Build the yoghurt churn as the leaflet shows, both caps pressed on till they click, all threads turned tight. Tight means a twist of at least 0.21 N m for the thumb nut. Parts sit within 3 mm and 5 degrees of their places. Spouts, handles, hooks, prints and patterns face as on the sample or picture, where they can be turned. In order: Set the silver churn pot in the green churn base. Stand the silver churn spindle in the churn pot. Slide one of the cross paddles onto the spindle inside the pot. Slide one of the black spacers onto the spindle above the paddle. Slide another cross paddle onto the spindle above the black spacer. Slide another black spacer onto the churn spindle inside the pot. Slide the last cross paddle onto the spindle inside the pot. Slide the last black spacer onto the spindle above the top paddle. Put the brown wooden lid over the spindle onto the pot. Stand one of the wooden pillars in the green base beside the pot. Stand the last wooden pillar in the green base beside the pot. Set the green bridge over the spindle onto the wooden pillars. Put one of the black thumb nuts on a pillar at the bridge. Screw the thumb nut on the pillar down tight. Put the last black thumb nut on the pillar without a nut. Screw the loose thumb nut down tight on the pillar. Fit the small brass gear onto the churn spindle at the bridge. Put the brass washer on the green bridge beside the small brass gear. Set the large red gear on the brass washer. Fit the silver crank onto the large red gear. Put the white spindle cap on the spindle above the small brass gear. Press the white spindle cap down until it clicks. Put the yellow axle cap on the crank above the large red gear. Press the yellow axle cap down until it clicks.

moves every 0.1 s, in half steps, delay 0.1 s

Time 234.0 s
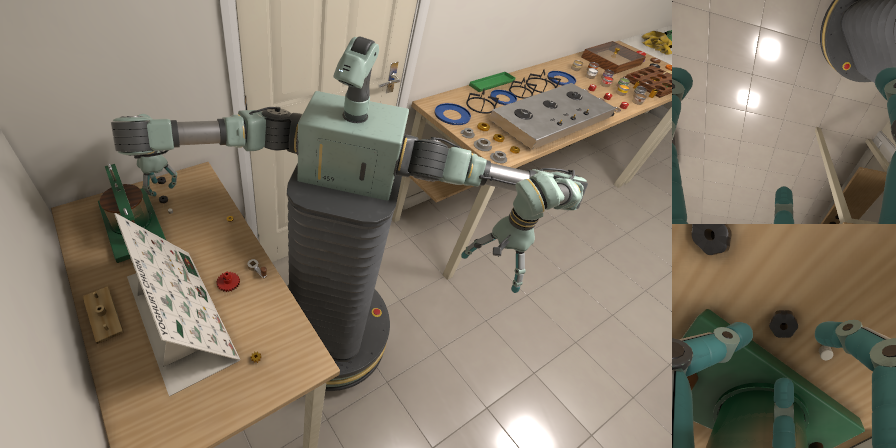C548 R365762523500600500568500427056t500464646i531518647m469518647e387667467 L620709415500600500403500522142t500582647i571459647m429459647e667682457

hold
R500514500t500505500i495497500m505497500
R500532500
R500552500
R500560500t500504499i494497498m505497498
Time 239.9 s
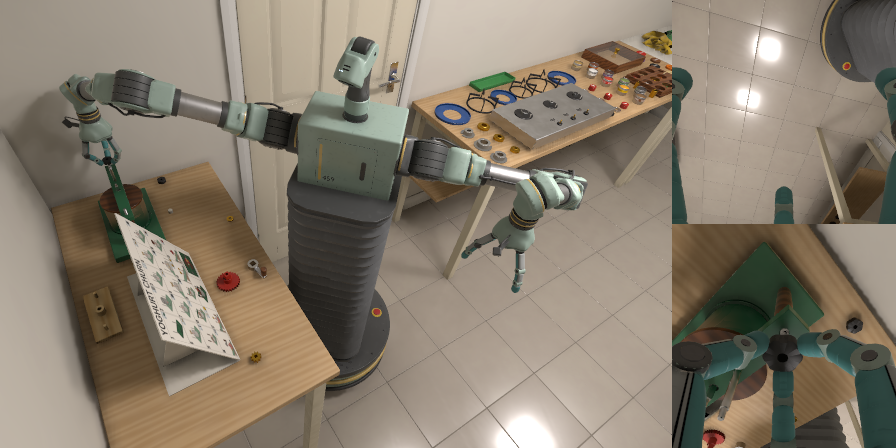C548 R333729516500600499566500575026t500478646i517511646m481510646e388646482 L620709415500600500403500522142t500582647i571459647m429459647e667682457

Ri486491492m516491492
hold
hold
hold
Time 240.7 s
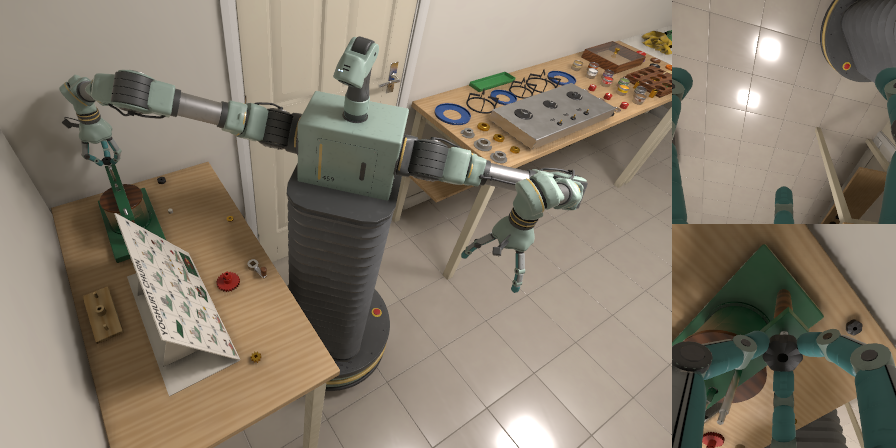C548 R332730516500600500566500575026t500478646i517511646m482510646e389646482 L620709415500600500403500522142t500582647i571459647m429459647e667682457

R502512503
R502514503
R501514502
R501514502
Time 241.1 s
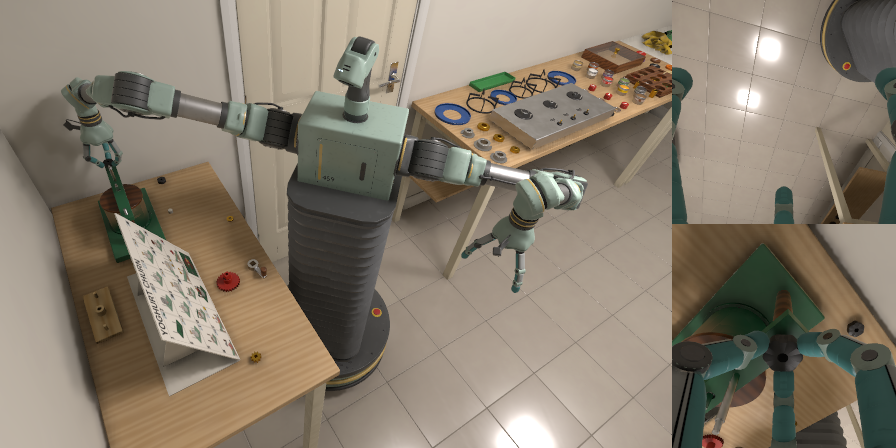C548 R333732516500600500566500575026t500478646i517511646m482510646e388647482 L620709415500600500403500522142t500582647i571459647m429459647e667682457

R503512501
R503510501
hold
Ri486490492
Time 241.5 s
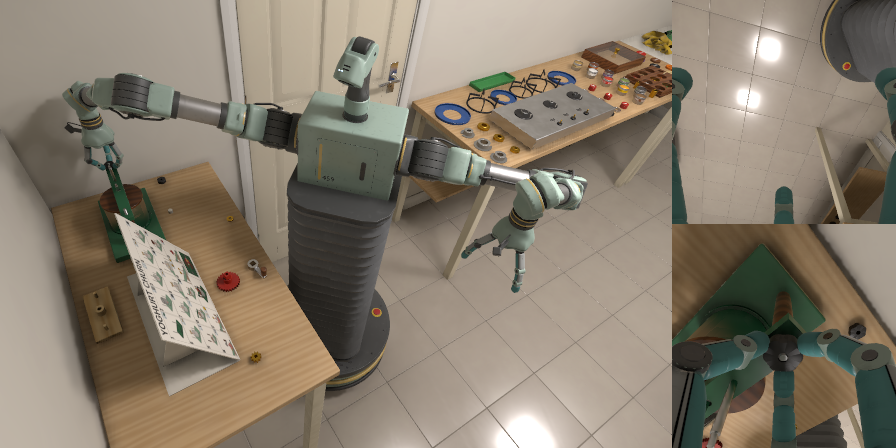C548 R333734516500600500566500575026t500479646i518511646m482510646e388648482 L620709415500600500403500522142t500582647i571459647m429459647e667682457

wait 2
Rt500507497i492494496m509495496
R500498500500496500500t500501500i499500500m501499500
R500496500500480500500t500499500i501501500m499501500
R500496500500458500500t500497500i502501500m498501500
R500496500500424500500i502501500m498501500
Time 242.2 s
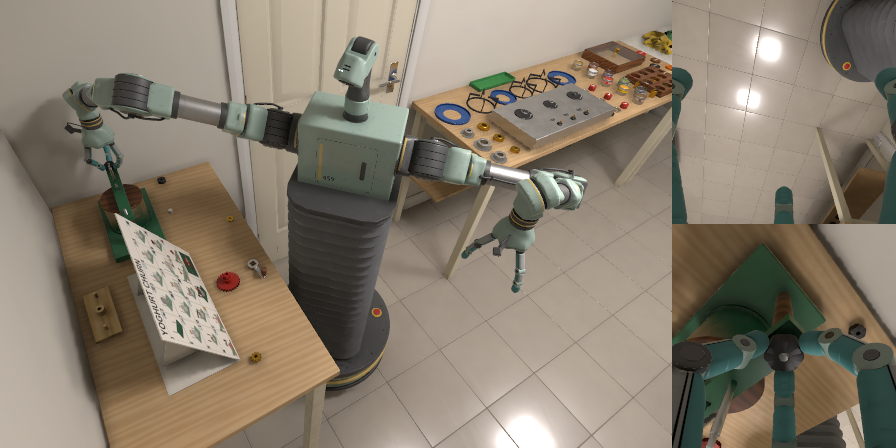C548 R333734516500600500564500577029t500478646i519512646m481511646e388648482 L620709415500600500403500522142t500582647i571459647m429459647e667682457

R501496502500396500500
R501496502500376500500
R502496503500368500500m499501500
R501496502500366500500
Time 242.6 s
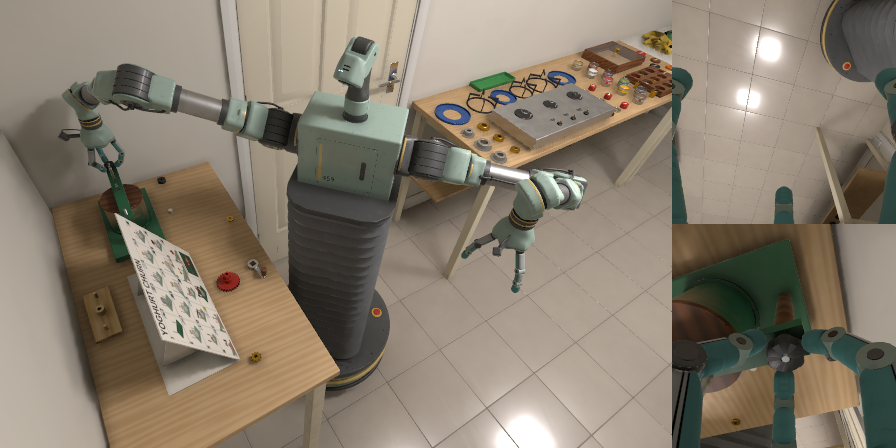C548 R332734516500600500519500598033t500475646i521513646m479512646e388644487 L620709415500600500403500522142t500582647i571459647m429459647e667682457

R501496502500372500500t500499500i501500500m499501500
R501498502500408500500i502500500m498501500
R501498502500448500500t500498500i502501500
hold
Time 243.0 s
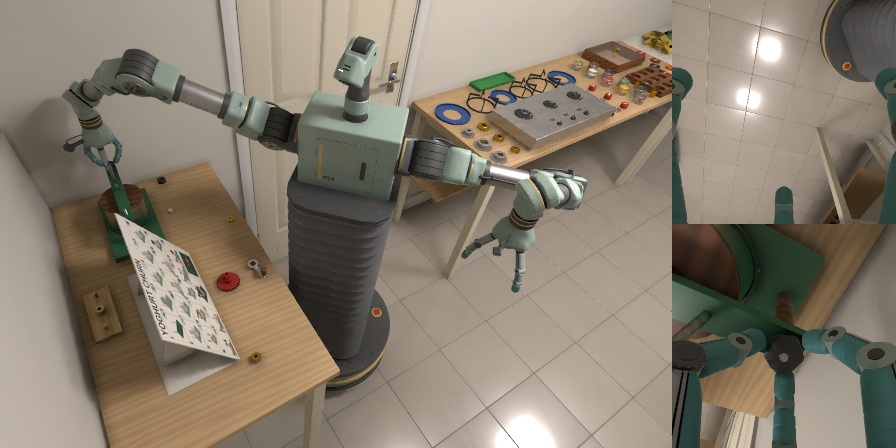C548 R332734516500600500451500587035t500475646i522513646m478513646e389639495 L620709415500600500403500522142t500582647i571459647m429459647e667682457

hold
hold
hold
Rt500503500i496498500m503498500
hold
